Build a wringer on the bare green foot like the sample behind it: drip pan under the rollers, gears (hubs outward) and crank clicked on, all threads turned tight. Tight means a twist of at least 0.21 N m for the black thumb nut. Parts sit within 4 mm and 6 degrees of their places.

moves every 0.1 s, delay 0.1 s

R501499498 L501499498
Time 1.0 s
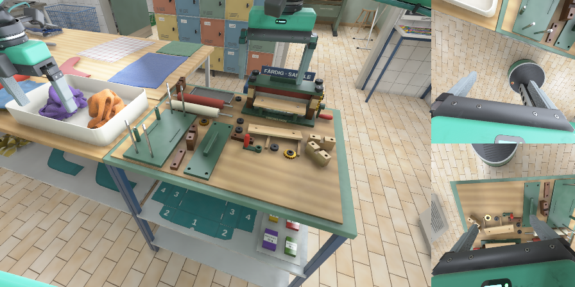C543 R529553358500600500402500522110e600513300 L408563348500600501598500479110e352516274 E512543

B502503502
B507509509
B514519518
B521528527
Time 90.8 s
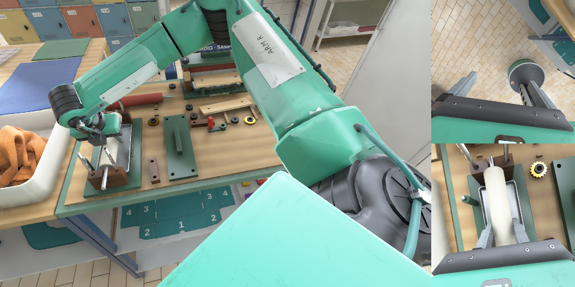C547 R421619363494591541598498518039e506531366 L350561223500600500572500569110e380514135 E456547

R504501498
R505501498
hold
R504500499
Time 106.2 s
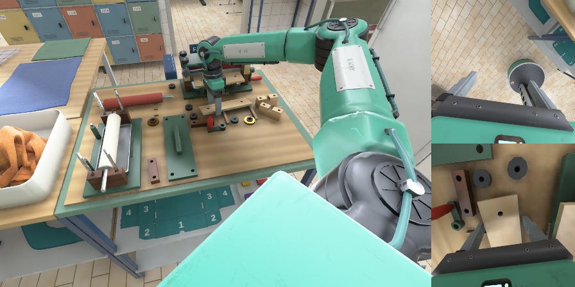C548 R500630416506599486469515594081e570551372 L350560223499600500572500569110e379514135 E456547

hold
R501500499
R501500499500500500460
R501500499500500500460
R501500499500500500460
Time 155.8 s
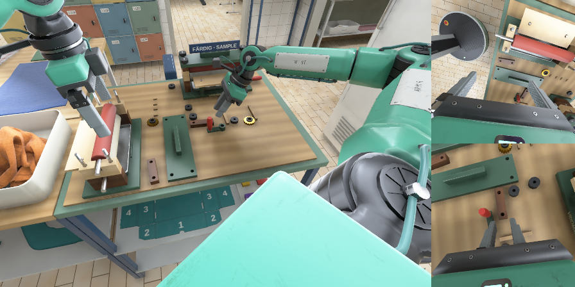C548 R501620397450586492484500599029e606557352 L443569334507600502468500595110e384524257 E456547

L505505503499500505500e515491509
L503504502500499504500e512493507
L502502500500499503500e509495505
hold
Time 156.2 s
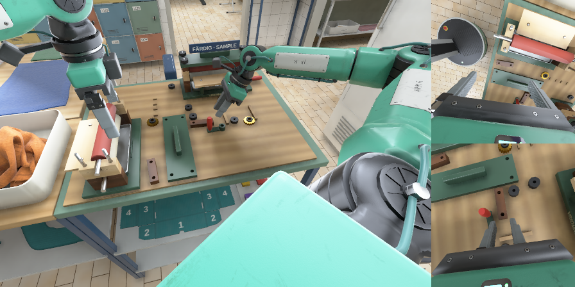C548 R501620397450586492484500599029e605557352 L445571336500600500467500594110e390519260 E456547

L501499499
hold
hold
L500499498
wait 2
L500498497
L500498496
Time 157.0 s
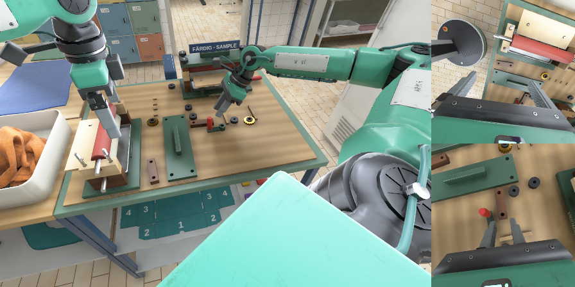C548 R501619397450586492484500599029e605557352 L446571336499600500467500595110e391518261 E456547

hold
hold
hold
L502517501500500500495
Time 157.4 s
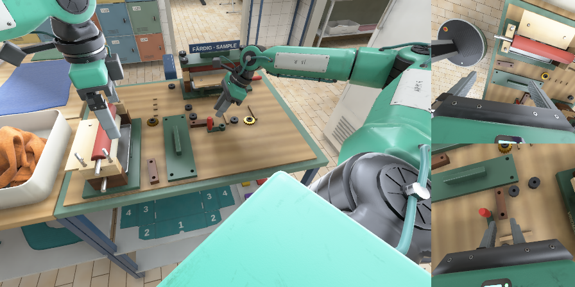C548 R501619397450586492484500599029e606557352 L446571335499600500467500595110e391518260 E456547

L505536503
L507554505e503526515
L508560507e505528516
L510563507
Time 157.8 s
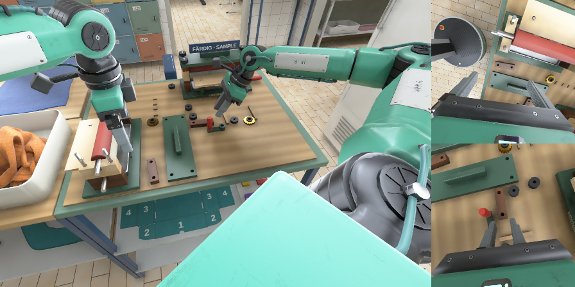C548 R501620397450586492484500599029e606557352 L448588338499600500467500594105e391524264 E456547

L510562506
L508556505
L506545504e507526511
L504525502e506513507
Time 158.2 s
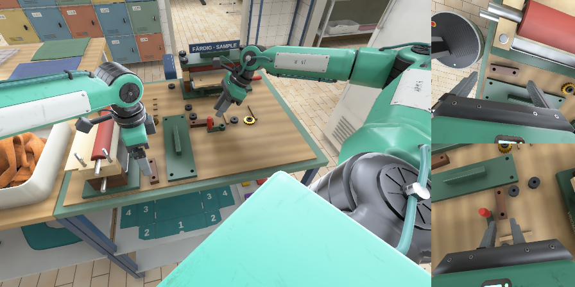C548 R501619397450586492484500599029e606557352 L451612341499600500467500594105e393538270 E456547

hold
hold
hold
hold
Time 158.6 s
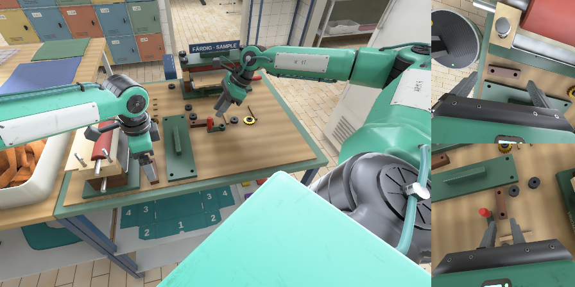C548 R501619397450586492484500599029e605557352 L452617341499600500467500594105e394541272 E456547

hold
L499499499
hold
L500499499
L500499499
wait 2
R492511497500499500500 L500513499
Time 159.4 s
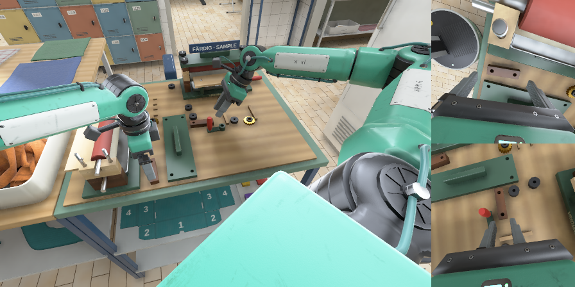C548 R501620397450586492484500599029e605557352 L452617342499600500467500594105e394541272 E456547

R485523495 L500527500
R483526495499499499500 L500531500
R488520497 L500524500
R494511497 L500514498
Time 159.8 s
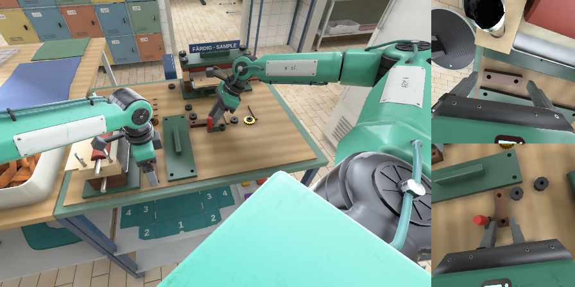C548 R495628396451587491483501599029e601556355 L452627342499600500467500594105e395546273 E456547

R497504497 L501505498
L501500498
hold
hold
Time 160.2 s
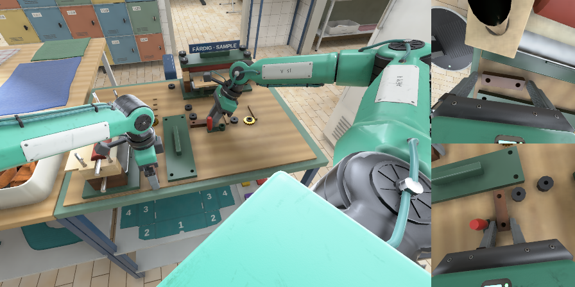C548 R494631396451587491483501599029e599557357 L452630342499600500467500594105e395549273 E456547

R500499499500500500471 L499499499500500499460
L500499499500500500460
L500499499500500500460
L500499498501500500460
L500499498501500500490
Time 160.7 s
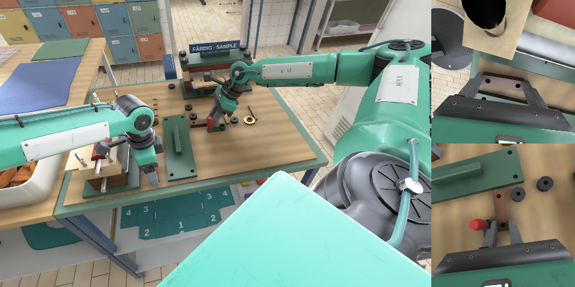C548 R494631396451587491483501599023e599557357 L452630342499600500467500594084e395549273 E456547

L500499498500500500490
L500499499500500500490
hold
hold
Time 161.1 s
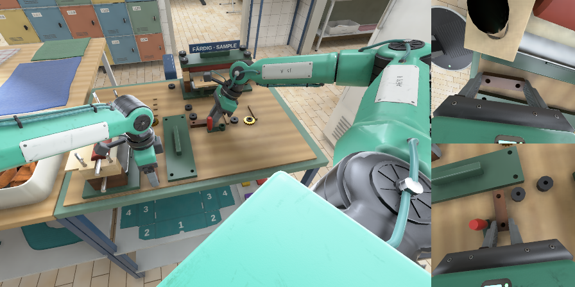C548 R494631396451587491483501599023e599557357 L452630342500600500467500594084e395549273 E456547

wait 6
R500498498
hold
hold
hold
R501481499 L500483498e502488500
R499462499 L499464498500501500500
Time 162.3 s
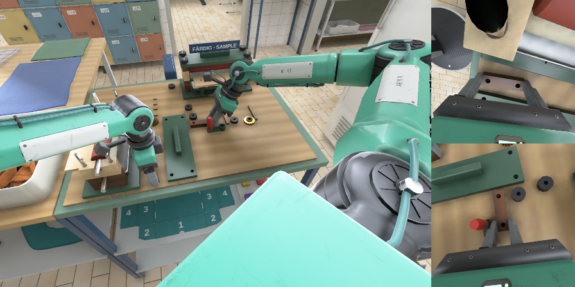C548 R494630396451587491483501599023e599556357 L452629342500600500467500594084e395549273 E456547

R491448498e498490500 L497448497500505500500
R480445496501499500500e487485508 L494442495500512500500
R463452496e475482516 L487440493500523500500
R450461496500499500500 L482440490499532500500
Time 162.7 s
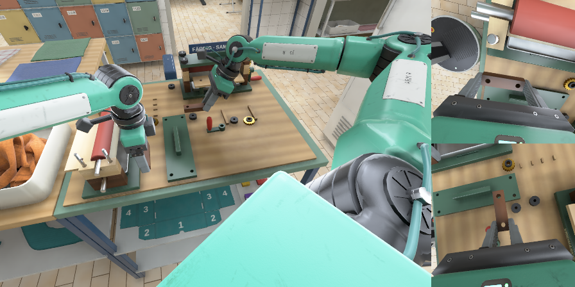C548 R489610395451587491482500598023e599553357 L450608341499600501479499598084e393538270 E456547

R443468496 L479444489499537500500
R442469496500499500500 L479448488499539500500
R443470495 L480464488500539500500e487491486
R443470495500499501500 L480480488500540500500e486498487
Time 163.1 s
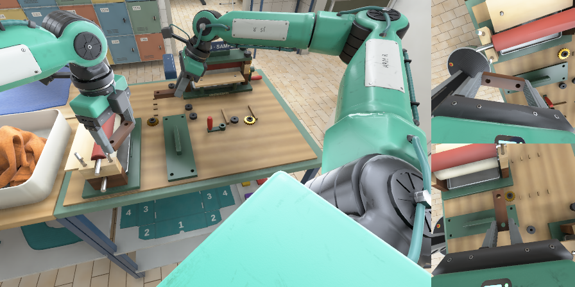C548 R466596395452587490481501598023e582545366 L442585337500600500531500595084e387530263 E456547

R442470495 L479493488500540500500e485505488
R441473495 L479498488500540500500e485510489
R440482495501499500500 L479501488500539500500e485511489
R440492495 L479503489500538500500e486511489
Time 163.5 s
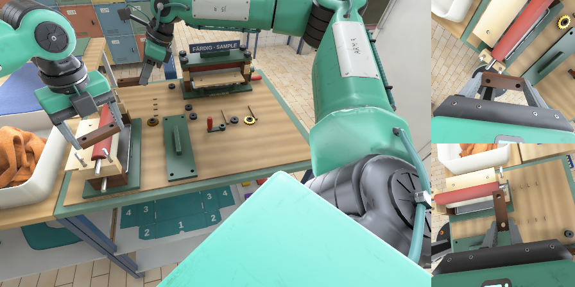C548 R441585393451587489480501598023e560536372 L433583332500600501578500562084e381530257 E456547

R448506495500499501500 L483510490499533500500
R460514496 L488515492499526500500
R480513498 L494511495500514501500
R494504499
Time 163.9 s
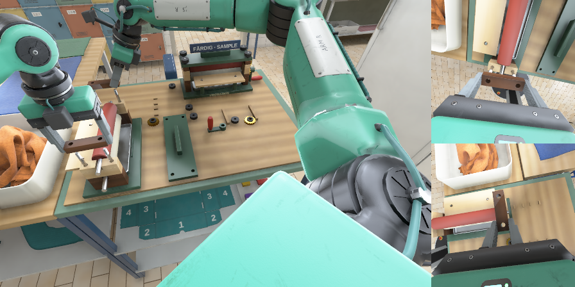C548 R422588392451587488479501598023e540535373 L427587329500600500597500524084e376535253 E456547

L501499498
hold
hold
L499499499500500499500
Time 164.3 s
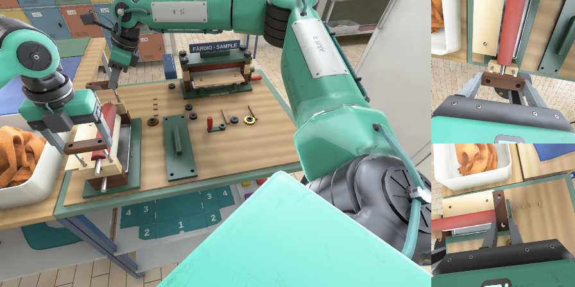C548 R421589393451586489479501598023e538536374 L427588329499600500597501523084e375536252 E456547

hold
R500499498 L500499498
hold
hold
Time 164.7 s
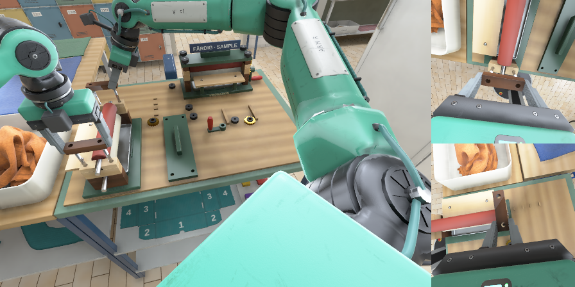C548 R421589393451586489479501598023e538536373 L427588329500600500597500523084e375536252 E456547

R499499499
hold
R500500499 L500500499
R500502499501500500500 L500502498501500500500
R500503499 L500504498
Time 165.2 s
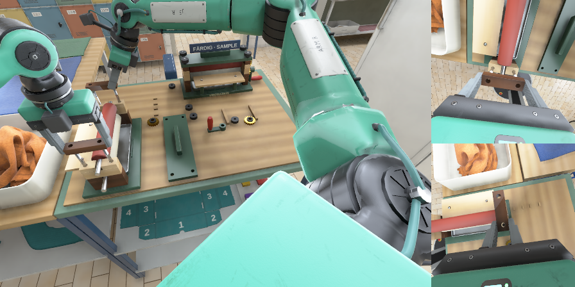C548 R421589393451586489479501598023e538536373 L427588329500600500597500523084e375536252 E456547

R500504499 L500505498
R500504499 L500505499
R500504499 L500504499
R500504498 L500504498
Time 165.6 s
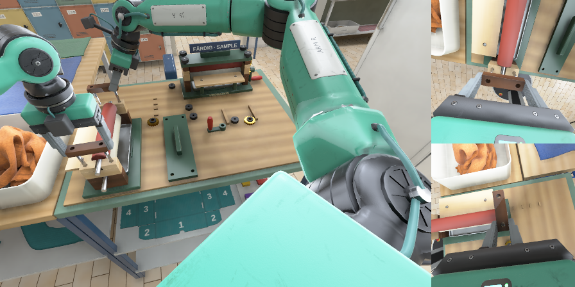C548 R421591393451587489479500598023e537537374 L427590329500600501597500523084e375538252 E456547

R500506498 L500505498
R500506499 L500505499
R500505499 L500505499
R501504499 L500504498
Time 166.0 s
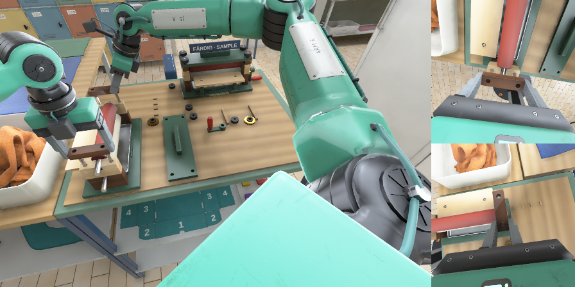C548 R421593393451587489479500598023e537538374 L427593329500600501597500523084e374539252 E456547

R501504499 L500504498
R500504499 L500504499
R500504499 L500505499
R500505499 L500505498
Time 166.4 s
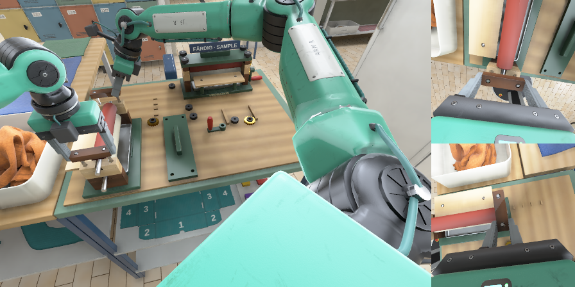C548 R421596393451587489479500598023e537539374 L427595329500600501597500523084e374540252 E456547

R500507499 L500505498
R500499499 L500498499
hold
hold
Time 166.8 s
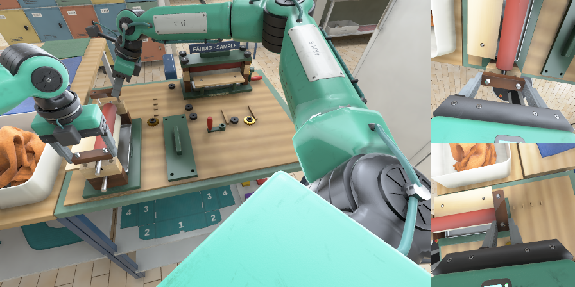C548 R421596393451586489479500598023e537539375 L426596329500600501597500523084e374541253 E456547

hold
hold
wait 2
R500498498 L500502499
L500504499
